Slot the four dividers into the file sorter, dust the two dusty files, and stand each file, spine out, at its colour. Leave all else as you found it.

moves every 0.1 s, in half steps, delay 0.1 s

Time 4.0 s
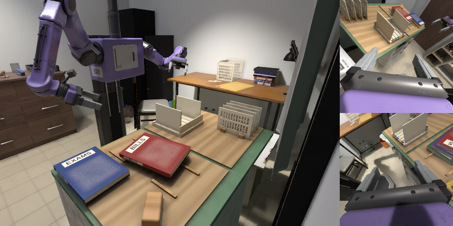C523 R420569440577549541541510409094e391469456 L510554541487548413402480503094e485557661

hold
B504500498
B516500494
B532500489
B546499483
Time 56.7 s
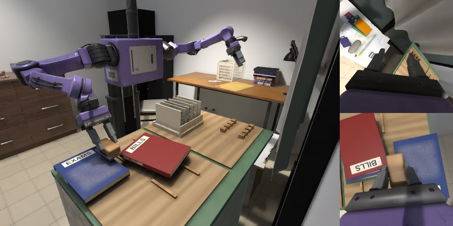C523 R446587379545582465436501423043e350537442 L608539531539579452480456412060e543521624

hold
hold
R498516499497500501500
R498532499
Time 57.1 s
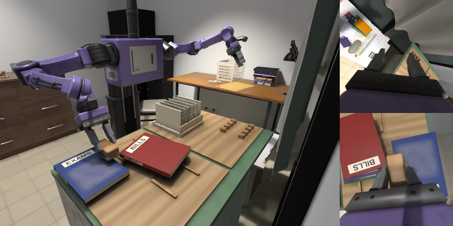C523 R445588378544582464436500423043e350536442 L609540531539579452480456412060e543521624

R498538499
R497530498498500499500
R487516487
R474508473
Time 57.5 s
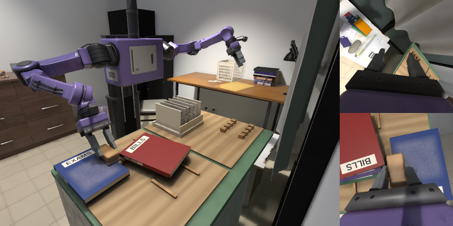C523 R445592378545581463436500423043e350537442 L609540531539579452480456412060e543521624

R455508450
R443508431
R435508422
R433508421
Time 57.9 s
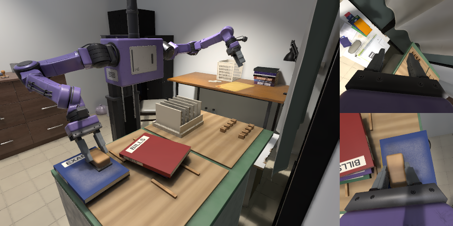C523 R437592368545581463436500423043e349537443 L609540532539579452480456412060e543521624

R435508422
R437508425
R449508437
R461508456
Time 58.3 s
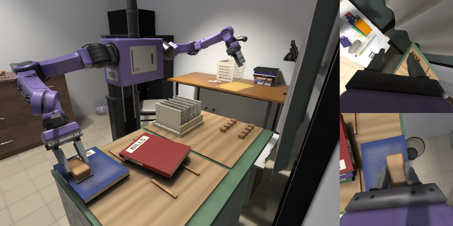C523 R427592356545581463436500423043e350537441 L609540532539579452480456412060e543522624

R485508482
R508508507
R532508533
R551508556
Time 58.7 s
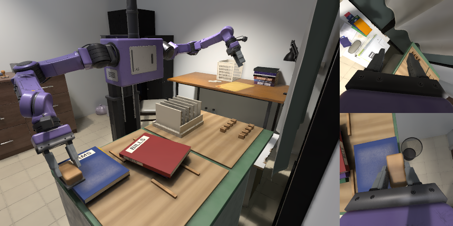C523 R426592355544581462436500423043e350537441 L608539531539579452480456412060e543521624

R561508569
R567508575
R567508575
R566508572
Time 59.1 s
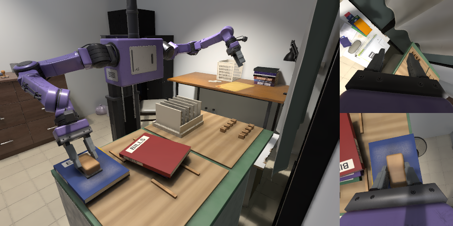C523 R437592367544581462436499423043e350537442 L609540532539579452480456412060e543521624

R560508564
R556508547
R559508510
R563508472
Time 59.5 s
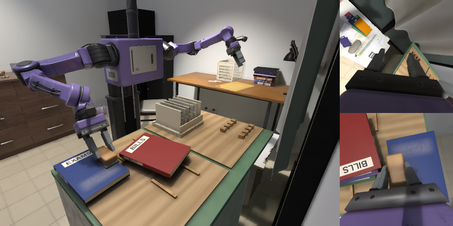C523 R447592375544581462436500423043e352536439 L608539532539579452480456412060e543521624

R542506448
R507506441
R472508437
R450508431
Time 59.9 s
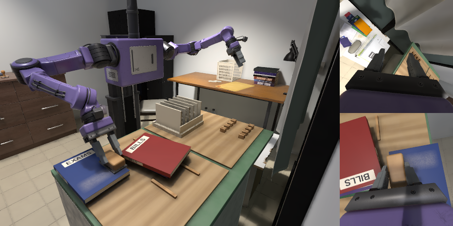C523 R450592365545581463436500423043e357533432 L609540532539579452480456412060e543522624

R439508422
R437508418
R437508418
R440508425
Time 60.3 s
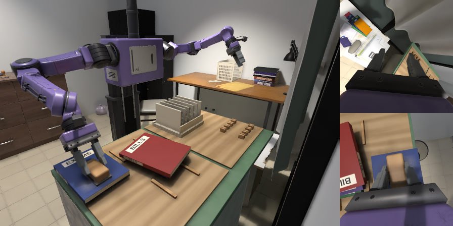C523 R441592353545581463436500423043e357533431 L609540532539579452480456412060e543522624

R451508438
R464506455
R487506483
R508508507
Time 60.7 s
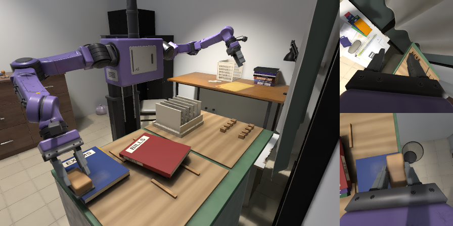C523 R435592345545581463436500423043e358532430 L609540532539579452480456412060e543522624

R530506536
R548508556
R559508573
R563508577
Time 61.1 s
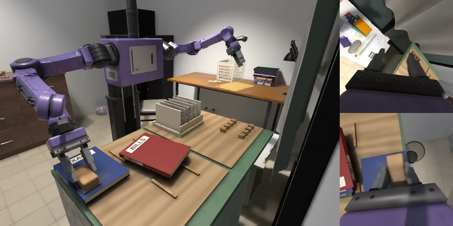C523 R441592353544581462436499423043e357533431 L608540531539579452480456412060e543521624

R565508578
R563508577
R555508568
R544508554
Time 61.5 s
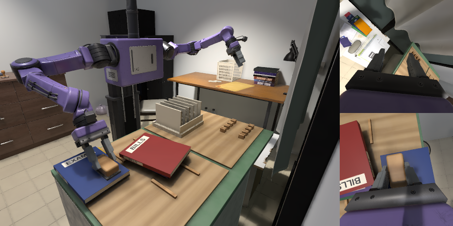C523 R452592365544581462436499423043e358533431 L608540532539579452480456412060e543521624

R528508535
hold
hold
hold
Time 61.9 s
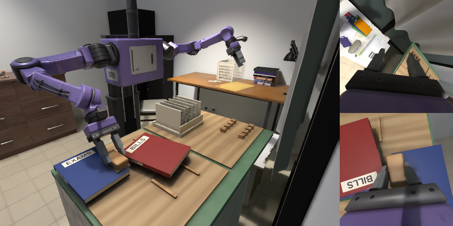C523 R455592369544581462436499423043e358532430 L608540532539579452480456412060e543521624

R501478503
R504452498503502502500
R519434472506516506500
R538444444510534511500
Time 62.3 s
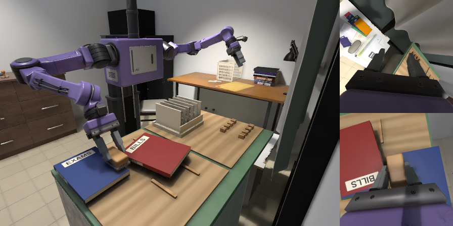C523 R456585367541583462432500426043e359531429 L608539531539579452480456412060e543522624

R561470413510550511500
R575496393509560508500e643414408
R586514384504564505500e667430420
R591522387500566500500
